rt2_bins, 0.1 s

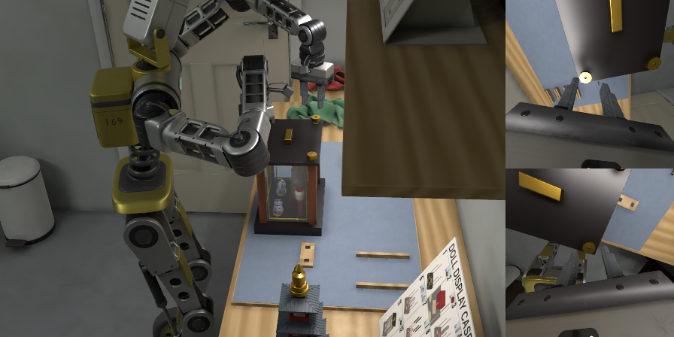R 307 -155 306, 0 0 -100, 34 -94 0, 39. L 477 14 317, 0 0 -100, -80 61 0, 39. Base. Camera 217 -1663 1186, 4 84 -54, 99 -8 -6

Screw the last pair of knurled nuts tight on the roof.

0 128 128 127 128 128 142 164 129 128 126 128 127 142 165 128 128 128
